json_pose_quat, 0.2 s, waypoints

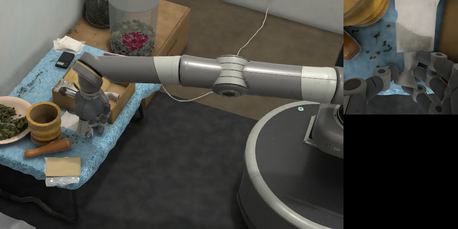R 254 -766 26, -7 -8 -99, -100 1 7, 25, tips 0 -16 176, 30 33 178, 0 32 178, -30 13 178. Camera 1364 -132 1372, -67 -22 -71, -38 92 7
{"arm": {"position": [0.254, -0.766, 0.026], "rotation": [0.053, 0.705, -0.707, 0.005], "gripper": 0.025, "thumb": [0.000, -0.016, 0.176], "index": [0.030, 0.033, 0.178], "middle": [0.000, 0.032, 0.178], "ring": [-0.030, 0.013, 0.178]}}

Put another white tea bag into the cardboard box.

{"arm": {"position": [0.252, -0.765, 0.026], "rotation": [0.057, 0.705, -0.707, 0.003], "gripper": 0.020, "thumb": [0.000, -0.011, 0.176], "ring": [-0.030, 0.008, 0.178]}}
